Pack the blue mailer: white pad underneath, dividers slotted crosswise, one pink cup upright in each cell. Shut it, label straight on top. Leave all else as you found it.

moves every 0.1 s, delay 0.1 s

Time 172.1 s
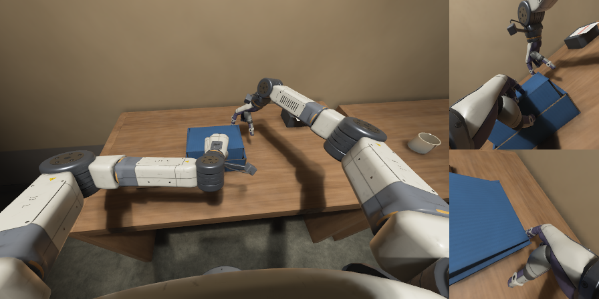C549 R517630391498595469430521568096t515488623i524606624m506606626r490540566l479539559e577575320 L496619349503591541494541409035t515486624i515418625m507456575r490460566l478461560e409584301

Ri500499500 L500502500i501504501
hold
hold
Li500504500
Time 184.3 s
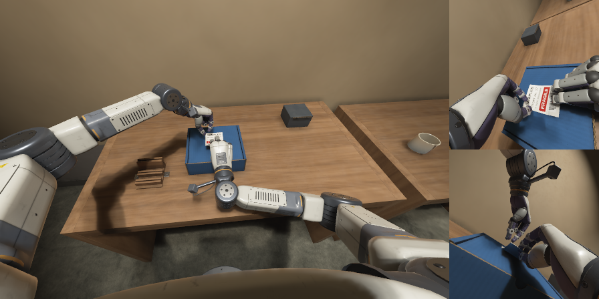C549 R488622359489553584493415552000t515542623i523554624m506553625r490543556l478542551e578617292 L481619376509599494430502429005t515467625i516439626m506456574r490460566l479461560e403568303

L517507502501500499500e512504505
L509504501e506501503
Le502501501
hold
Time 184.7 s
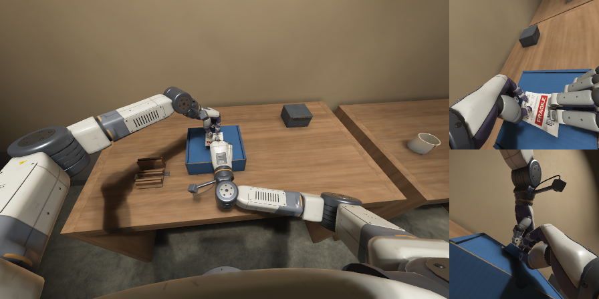C549 R488622359489553584493415552000t515542623i523553624m506553625r490543556l478542551e579617292 L486621377510599494430503429005t515468624i516439626m506456574r490460566l479461560e406569305

hold
hold
Rt500504499i500498499m500498499 L500505500
Rt500499500i500499500m500499500 L499509500
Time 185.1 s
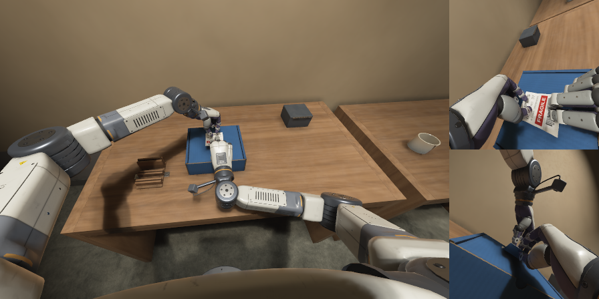C549 R488622359489553584493415552000t515541623i523553624m506553625r490543556l478542551e579617292 L486622377510599494430503429005t515468624i516439626m506456574r490460566l479461560e406570305

Rt500498500i500502500m500502500 L499512500
Rt500496500i500504500m500504500 L500510501
Rt500493500i500508500m500509500r500499502l500499501 L501509500
Rt500491500r500496503l501498505 L500508499
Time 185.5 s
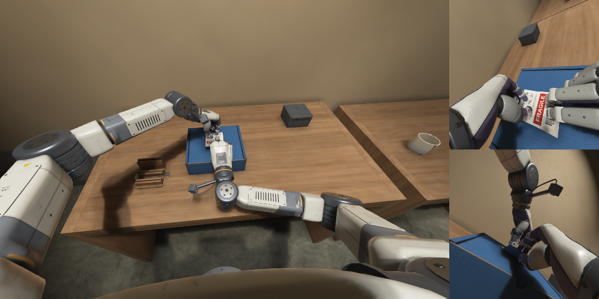C549 R488622359489553584493415552007t515536624i523558624m506557625r490543556l478542551e579617292 L486625377510599495430503429005t515468624i516439626m506456574r490460566l479461560e407572305

Rt500492500i500504501m500505500r500498506l500499504 L500507499
Ri500502501r500499504l501498504
Rt500498500r500500503l501499504
Rr500500502l501499504 Lt499502501
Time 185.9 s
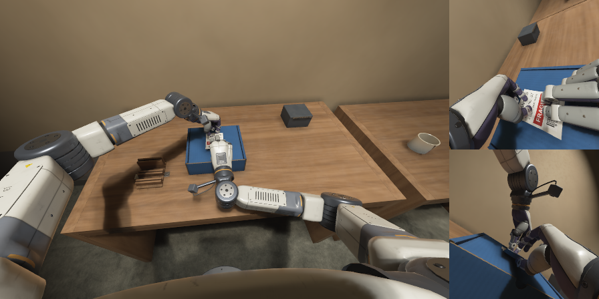C549 R488622359489553584493415552020t515528624i523562625m506562625r490540562l479539557e579617292 L486626377510599495430503429004t516467624i516439626m506456574r490460566l479461560e407572305

Rr500500502
Rt499501500r500500502 Lt498502501
R501500498t499502500r500500502
R501500494t499503500r500500502 Lt498503500
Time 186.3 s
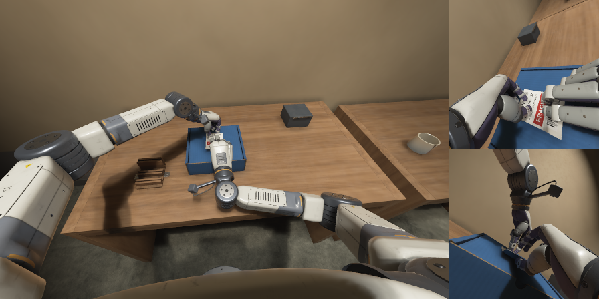C549 R488622359489553584493415552020t515528624i523562625m506562625r490540564l479539559e579617292 L486626377510599495430503429004t516466624i516439626m506456574r490460566l479461560e407572305

R501500490
R501500486t499503500
R501499484
R502497481
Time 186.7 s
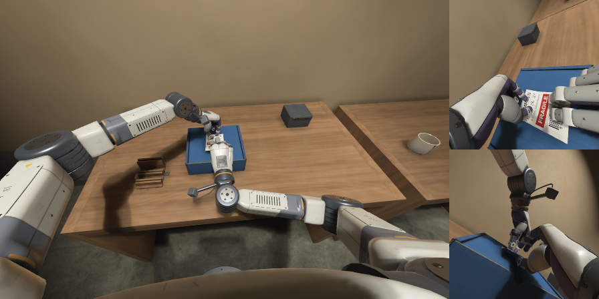C549 R489622354489553584493415552017t515531625i523562625m506562625r490540566l479539559e579618290 L486626377510599494430503429006t516469624i516439626m506456574r490460566l479461560e407572305

R502495483e504501497 Lt497501501
R501495487
R500496492t501500500
R500498496 Lt497501500
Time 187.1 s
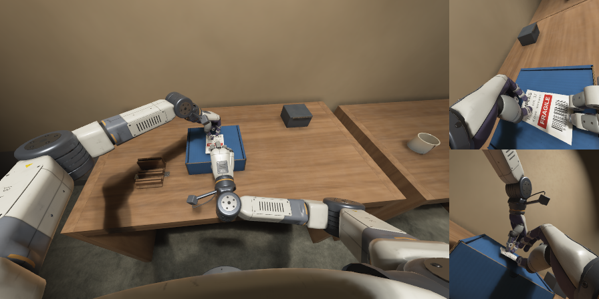C549 R489619348489553584493415552016t515531624i523562625m506562625r490540566l479539559e580619289 L486625377510599495430503429006t516468625i516439626m506456574r490460566l479461560e407572305

hold
hold
hold
hold
hold
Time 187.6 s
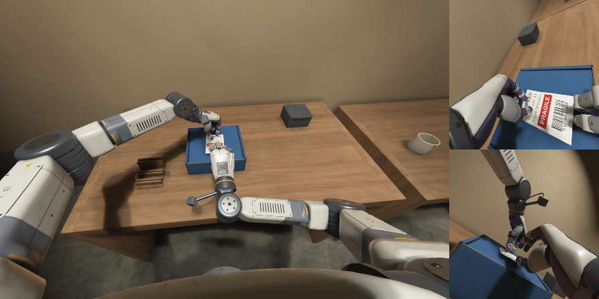C549 R490619348489553584493415552016t515531624i523562625m506562625r490540566l479539559e581619289 L486625377510599495430503429006t516468625i516439626m506456574r490460566l479461560e407572305

R499501502 Lt496501500
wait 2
Lt496500500
R500501501
Rt500499500i500501500m500501500
R500497499t500487500i500513500m500513500 L498501501
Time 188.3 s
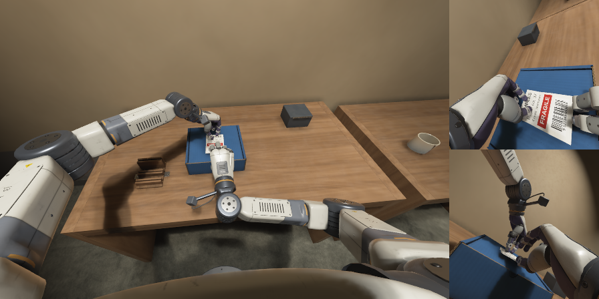C549 R489619348489553584493415552016t515531624i523562625m506562625r490540566l479539559e580619289 L486625377510599495430503429005t515468625i516439626m506456574r490460566l479461560e407572305

R500489495t500478500i500521500m500521500 L499495501500498501500
R511485495498495500500i500518500m500518500 L500491499501493501500
R527484496496488499500 L501488496501486501500t502500500
R537490500495484498500 L501492493501482502500t503500500
